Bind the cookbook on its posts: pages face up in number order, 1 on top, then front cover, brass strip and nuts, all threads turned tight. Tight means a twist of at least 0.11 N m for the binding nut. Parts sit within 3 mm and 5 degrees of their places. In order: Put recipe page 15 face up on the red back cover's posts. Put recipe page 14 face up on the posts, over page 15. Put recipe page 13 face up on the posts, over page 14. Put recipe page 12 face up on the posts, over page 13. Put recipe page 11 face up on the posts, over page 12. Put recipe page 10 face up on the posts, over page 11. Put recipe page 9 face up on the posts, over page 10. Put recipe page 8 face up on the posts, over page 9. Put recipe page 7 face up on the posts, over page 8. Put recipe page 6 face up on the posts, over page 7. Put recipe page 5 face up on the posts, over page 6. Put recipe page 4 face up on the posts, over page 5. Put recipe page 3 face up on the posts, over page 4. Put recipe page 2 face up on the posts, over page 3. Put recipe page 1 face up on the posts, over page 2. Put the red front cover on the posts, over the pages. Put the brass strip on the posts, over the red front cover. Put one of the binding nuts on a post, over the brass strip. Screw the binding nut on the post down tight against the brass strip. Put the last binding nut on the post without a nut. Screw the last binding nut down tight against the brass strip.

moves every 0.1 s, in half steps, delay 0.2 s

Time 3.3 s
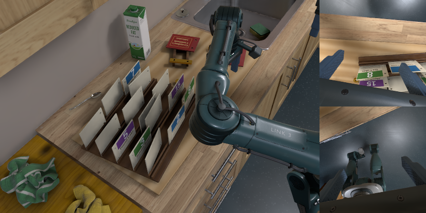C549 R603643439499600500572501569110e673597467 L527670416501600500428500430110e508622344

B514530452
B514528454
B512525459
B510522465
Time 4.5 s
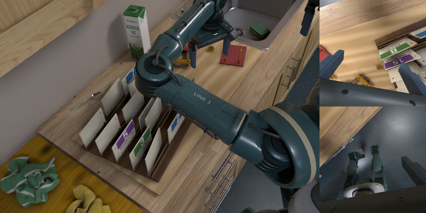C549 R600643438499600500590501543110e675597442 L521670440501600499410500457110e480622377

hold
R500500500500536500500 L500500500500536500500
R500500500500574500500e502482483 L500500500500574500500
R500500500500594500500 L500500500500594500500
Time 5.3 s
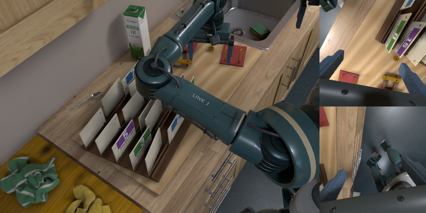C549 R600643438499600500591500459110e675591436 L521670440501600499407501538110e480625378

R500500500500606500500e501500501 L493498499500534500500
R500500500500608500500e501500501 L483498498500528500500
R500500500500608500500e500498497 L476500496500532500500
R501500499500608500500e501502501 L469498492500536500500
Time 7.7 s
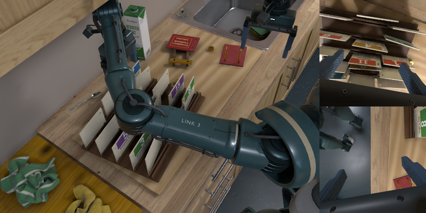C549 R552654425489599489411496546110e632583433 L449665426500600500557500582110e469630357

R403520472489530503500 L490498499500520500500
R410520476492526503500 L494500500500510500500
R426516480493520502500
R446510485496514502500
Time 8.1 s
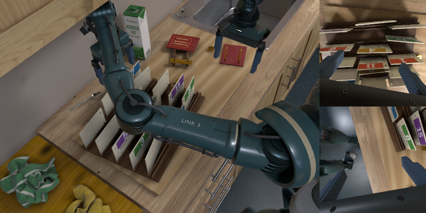C549 R534658419485598484423498563110e617586430 L447665425500600500570500572110e469630357

R467506491497508503500
hold
R497502500
R500500500
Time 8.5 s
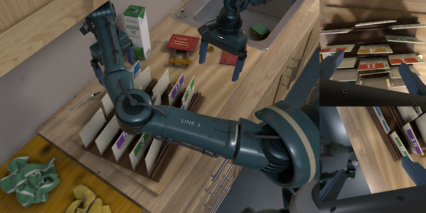C549 R523660416483597483429500570110e606591427 L446665425500600500570500571110e469630357

hold
R501500501 L501500501500500500460
R511500505 L510504504500494500460
R526500513 L521508506500486500460
R545498523 L540516510500476500460
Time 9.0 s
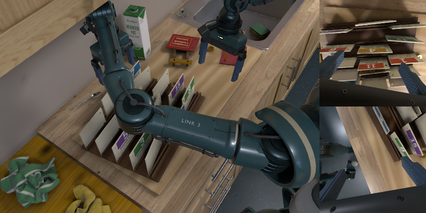C549 R524660417483597483429500570110e607591427 L447665426500600500569500573100e469630357

R559500528 L559524517500468500460
R552500524 L574532523500464500460e500506503
R534500516 L583534526500466500460e502504510
R516500507 L588538526500466500460e503508517
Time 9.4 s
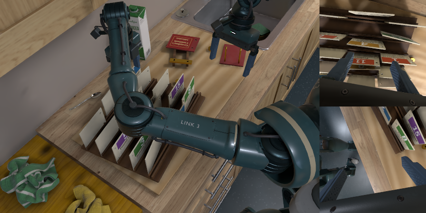C549 R534660421482597483429499570110e615588431 L457669429500600500554500584069e469632357

L588540526500464500500e505512521
R500500500 L587542527501464499500e506514525
L586546526501464499500e509514534
L578544522499464499500e511510532
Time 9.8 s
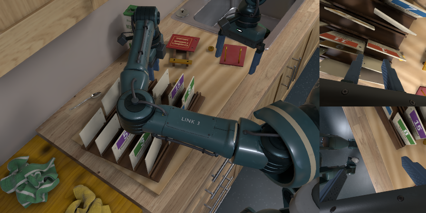C549 R537660423482597483429499570110e619587432 L476678434499600500530500595033e470634360

L567538519499466499500
L547524514501472499500
L526512508501474499500
L511504505501454499500
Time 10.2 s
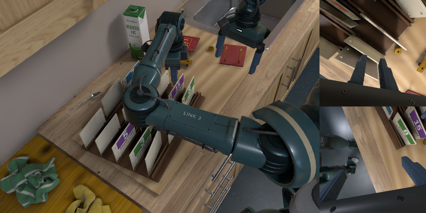C549 R537660423483597483429500570110e619587432 L493687439500600500502500600024e472637368

L504502501500428500500
L500500500500408500500
L500500500501398499500e500494500
L497500500501402499500
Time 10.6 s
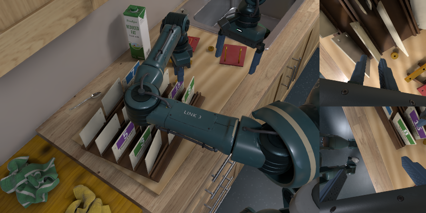C549 R537660423483597483429500570110e619587432 L495688440500600500454500589024e473637368

L499500499500416500500
L500500500499448499500
hold
L500500500500498500500
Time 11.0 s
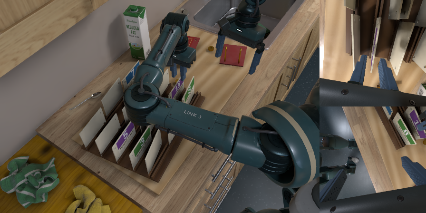C549 R537660423483597483429500570110e619587432 L495688440500600500413500550024e472637368

hold
hold
L497514500500500500494
L497526500
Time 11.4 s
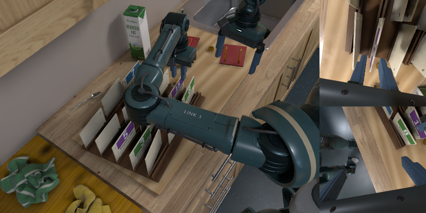C549 R537660423483597483429500570110e619587432 L495688440500600500412500547024e473637368

L499538501500498500500
L499540501
L499532501
L499520501500500500482
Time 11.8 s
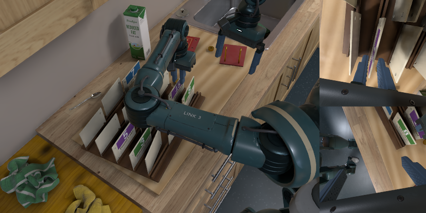C549 R537660423483597483429500570110e619587432 L494694440500600500411500546018e472639368

L500510500
L500504500
hold
L500502500
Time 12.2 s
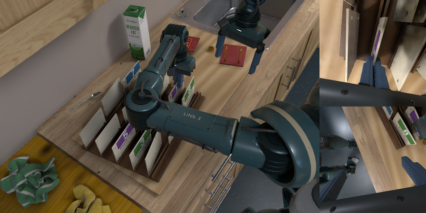C549 R537660423483597483429500570110e619587432 L494698440500600500411500546002e472641369

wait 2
R500500500500500500492 L500496500
R500500500500494500500 L500490500
R500500500506464505500 L500478500e500484497
R499500501512432511500 L500468500
R500500503515412517500e504522528 L500456500
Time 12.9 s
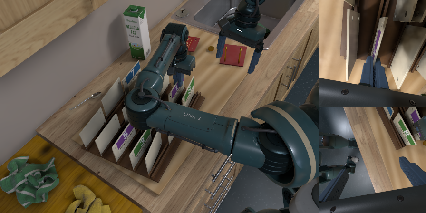C549 R537660423483597483421497561102e619588433 L494696440500600500411500546002e472640368

R501500501518400519500 L500446500
R500500500518398519500 L501440499
R500500500518396519500 L503440500500498497500
R499500501518396519500 L503442503501494493500
